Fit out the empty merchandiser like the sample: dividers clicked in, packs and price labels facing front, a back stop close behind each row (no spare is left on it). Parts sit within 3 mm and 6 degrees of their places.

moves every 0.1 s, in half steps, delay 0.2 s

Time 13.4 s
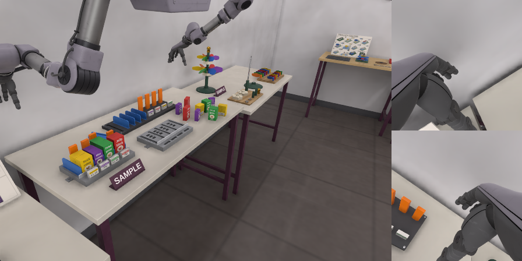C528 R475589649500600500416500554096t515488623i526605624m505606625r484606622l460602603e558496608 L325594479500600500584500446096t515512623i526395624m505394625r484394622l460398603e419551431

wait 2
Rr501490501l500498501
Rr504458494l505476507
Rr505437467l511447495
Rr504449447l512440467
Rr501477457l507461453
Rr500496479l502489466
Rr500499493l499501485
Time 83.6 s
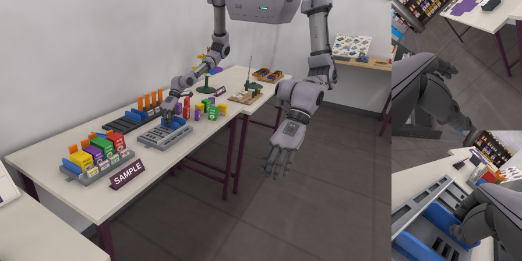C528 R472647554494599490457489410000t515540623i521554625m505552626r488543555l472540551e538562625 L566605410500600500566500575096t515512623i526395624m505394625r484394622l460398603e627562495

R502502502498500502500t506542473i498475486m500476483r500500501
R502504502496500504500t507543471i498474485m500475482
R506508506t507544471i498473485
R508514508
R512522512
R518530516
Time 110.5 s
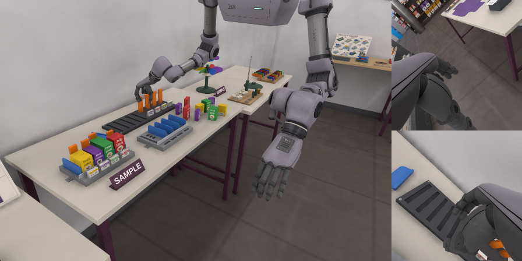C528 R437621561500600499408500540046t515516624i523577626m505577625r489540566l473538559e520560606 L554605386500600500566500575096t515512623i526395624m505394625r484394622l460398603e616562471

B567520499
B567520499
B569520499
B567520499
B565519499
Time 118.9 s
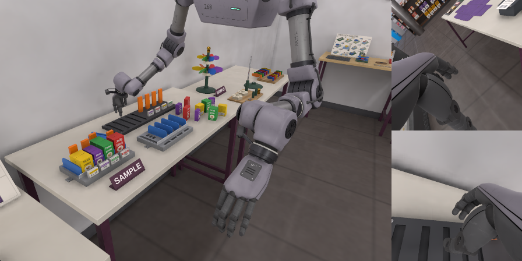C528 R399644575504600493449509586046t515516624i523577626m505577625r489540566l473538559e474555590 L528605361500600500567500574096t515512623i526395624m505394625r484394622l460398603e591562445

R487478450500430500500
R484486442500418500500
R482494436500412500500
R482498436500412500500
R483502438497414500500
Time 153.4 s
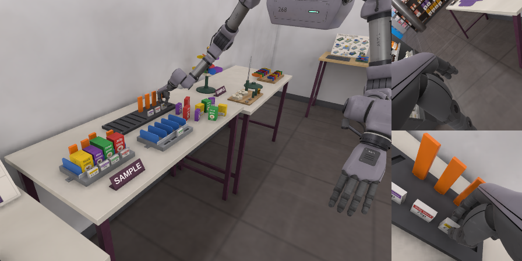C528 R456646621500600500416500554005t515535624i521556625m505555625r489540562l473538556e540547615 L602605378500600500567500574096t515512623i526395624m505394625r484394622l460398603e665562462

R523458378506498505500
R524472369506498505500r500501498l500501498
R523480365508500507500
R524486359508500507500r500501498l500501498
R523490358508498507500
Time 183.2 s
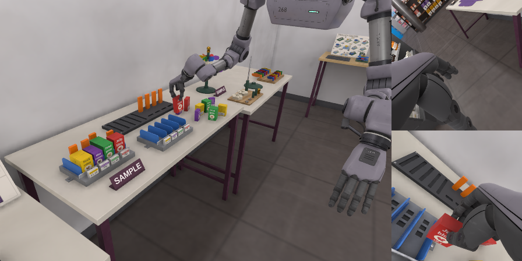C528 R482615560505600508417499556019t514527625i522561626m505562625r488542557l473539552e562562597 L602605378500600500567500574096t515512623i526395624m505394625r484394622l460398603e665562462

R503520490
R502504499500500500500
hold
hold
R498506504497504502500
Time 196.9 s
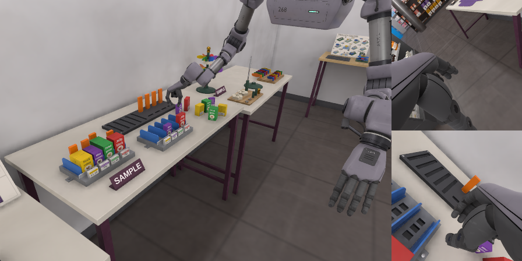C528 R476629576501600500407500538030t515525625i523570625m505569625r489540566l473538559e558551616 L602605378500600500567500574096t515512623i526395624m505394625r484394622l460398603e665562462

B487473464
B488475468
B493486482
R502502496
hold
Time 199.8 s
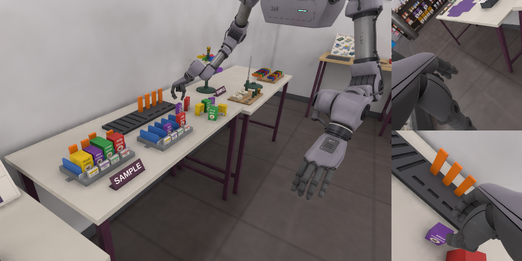C528 R480634613500600500409500541030t515525625i523570625m505569625r489540566l473538559e562543639 L584605391500600500574500567096t515512623i526395624m505394625r484394622l460398603e654562468

R499526501
R500524500
R500516500
hold
hold
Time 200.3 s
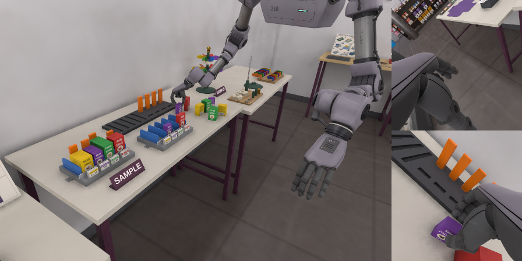C528 R480644613500600500408500538035t515522625i523572625m505572625r489540566l473538559e563549633 L584605391500600500574500567096t515512623i526395624m505394625r484394622l460398603e654562468

hold
Rt500503500i500499500m500498500
Rt500506500i500496500m500495500
Rt500506500m500495500
Rt500506500i500496500m500494500
Rt500505500i500496500m500494500
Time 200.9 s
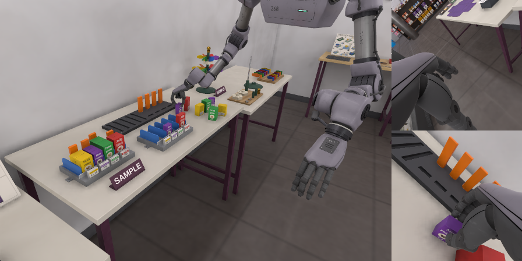C528 R480644613500600500408500538029t515526625i523570625m505569626r489540566l473538559e563549632 L584605391500600500574500567096t515512623i526395624m505394625r484394622l460398603e654562468

Rt500505500i500496500m500494500
Rt500500499i500496500m500499500
Rt500499499i500495500
Rt501505499i500499500m500497499
Rt501511498i500499499m500494498r500500498l500500499
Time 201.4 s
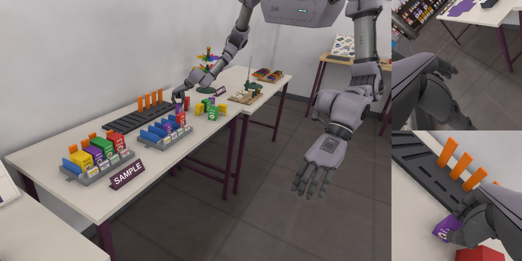C528 R480644613500600500408500538021t515529625i522565625m505564626r489540566l473538559e563549633 L584605391500600500574500567096t515512623i526395624m505394625r484394622l460398603e654562468

Rt502515497i500498499m500493498r500500497l500500497
Ri500495498m500493497
R500494500r500500497
R500468500t500512497r500500497l500500498
R497442494l500500498
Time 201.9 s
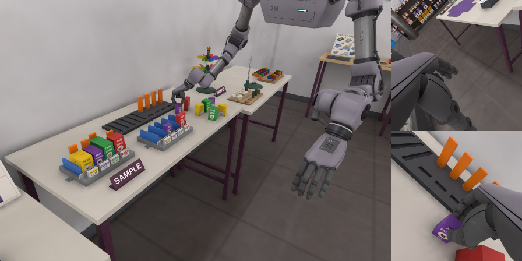C528 R480644613500600500408500538018t515531625i522565625m505563626r489540563l473538556e563549633 L584605391500600500574500567096t515512623i526395624m505394625r484394622l460398603e654562468

R490434463501502499500r500500497l500500498
R481438426503504497500l500501498
R474450397504506499500
R471462388504506499500r500501498l500501498
R473470384504506499500
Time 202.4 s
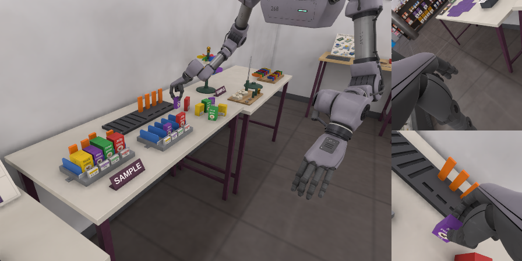C528 R478631605501600501408500540018t515531625i522564625m505563626r489540559l473538554e562546636 L584605391500600500574500567096t515512623i526395624m505394625r484394622l460398603e654562468

R469474380504508496500
R470480381504508496500r500501498l500501499
R469482380504508499500
R470486381504506499500
R471488383506506497500
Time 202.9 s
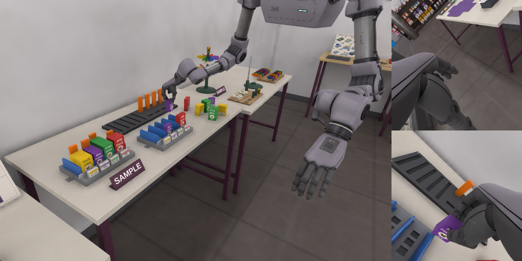C528 R469623572503600505411500546018t515531625i522564625m505563626r488542556l472539552e559563607 L584605391500600500574500567096t515512623i526395624m505394625r484394622l460398603e654562468

R470494384506506497500
R471502385503508497500
R479512411501506499500
R484520438
R493518471
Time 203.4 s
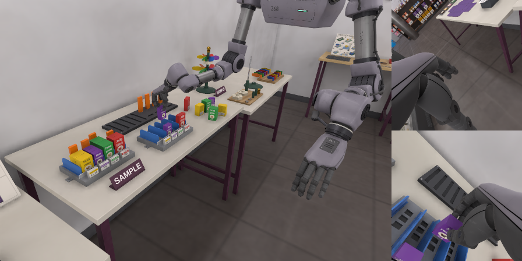C528 R462621544505599509414500551018t515531625i522564625m505563626r488542556l472540551e550567571 L584605390500600500574500567096t515512623i526395624m505394625r484394622l460398603e654562468

R499506493500500500500
hold
hold
R499500501
hold
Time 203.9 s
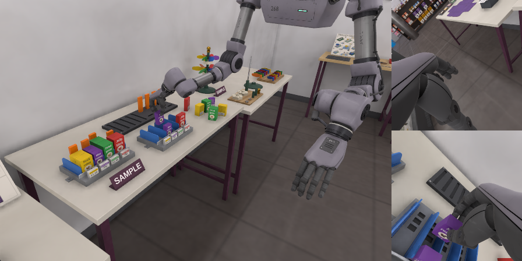C528 R460624535506599510415500552018t515531625i522564625m505563626r488542556l472540551e547565563 L584605391500600500574500567096t515512623i526395624m505394625r484394622l460398603e654562468

R499506501
R500516500502496496500
R500520500
R499518501501498499500
R499512499
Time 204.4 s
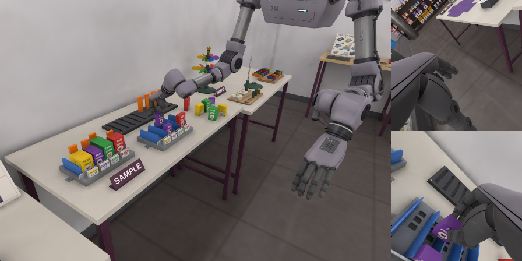C528 R460626536507599510414501551018t515531625i522564625m505563626r488542556l472540551e546565563 L584605391500600500574500567096t515512623i526395624m505394625r484394622l460398603e654562468

R496506493
R496506493497500503500
R501512501493500504500
R507522510490500507500
R506528513485500508500
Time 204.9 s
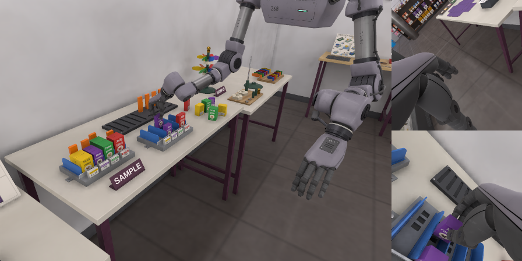C528 R460629535506599510414501551018t514531625i522564625m505563625r488542556l472540551e545565561 L584605390500600500574500567096t515512623i526395624m505394625r484394622l460398603e654562468

R507532510488500508500
R503532506
R501526501
R499516499
R500510500
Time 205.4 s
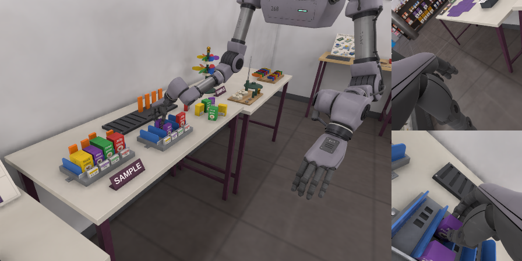C528 R461637537501600502414500551018t514531625i522564625m505563625r488542556l472540551e548566566 L584605391500600500574500567096t515512623i526395624m505394625r484394622l460398603e654562468

R500504500
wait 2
Rt501506499i500498500m500496499
Rt500499500i500499500m500499500
Ri500501500m500501500
hold
Rt500500499i500502500m500501500
Rt500499500m500501500
Rt500495500i500505500m500505500r500500501
Rt500495500m500505499r500499505l500499504
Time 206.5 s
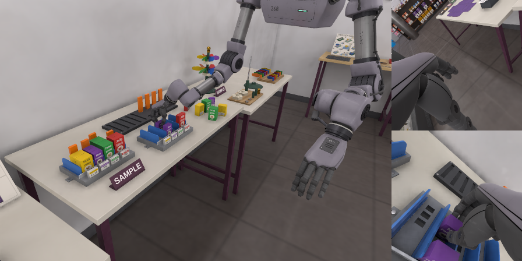C528 R461639537501600502414500551021t514529625i522566625m505565626r488542556l472540551e548566566 L584605391500600500574500567096t515512623i526395624m505394625r484394622l460398603e654562468

Rt501496500l501498505
Rt501499500i500500501m500501500r500499505l501498506
R500488500i500499500r500499505l500499504
R500468500r500499505l500500503
R505454517500482500500
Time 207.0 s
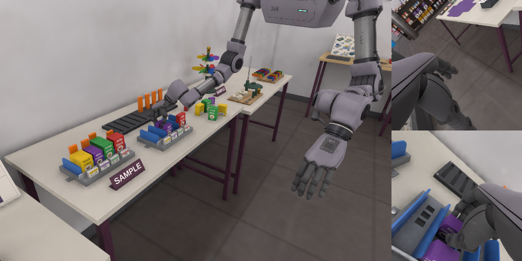C528 R461639537501600502414500551031t515524625i523570625m505570625r489541561l473538556e548566566 L584605391500600500574500567096t515512623i526395624m505394625r484394622l460398603e654562468

R515450546499452499500
R524458573500428500500
R527470583500416500500
R529480585500410500500
R527486583497410500500
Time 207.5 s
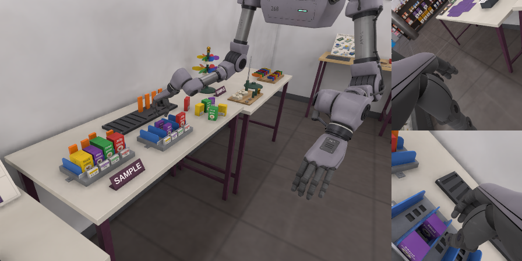C528 R464628545501600502403501524030t515524625i522569625m505570625r489540566l473538559e556568582 L584605391500600500574500567096t515512623i526395624m505394625r484394622l460398603e654562468

R529488585497408500500
R529490585499408499500
R526494579499416499500
R523496576499422499500
R521498570499428499500
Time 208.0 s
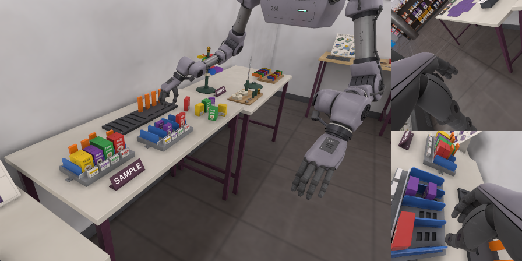C528 R471624567499600502417501444030t515524625i522569625m505570625r489540566l473538559e554553626 L584605391500600500574500567096t515512623i526395624m505394625r484394622l460398603e654562468

R520498566499432499500
R517500563499438499500
R516500562500440497500
R516500562500438497500
R515500564500434497500
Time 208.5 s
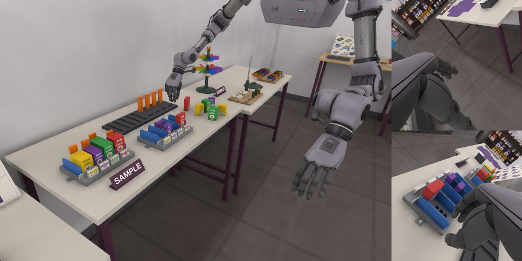C528 R478624585498600501469500405030t515524625i522569625m505570625r489540566l473538559e535526647 L584605391500600500574500567096t515512623i526395624m505394625r484394622l460398603e654562468

R518502570499428499500
R522502575499420499500
R525504583500412497500
R526508588503410497500
R526514588503412497500
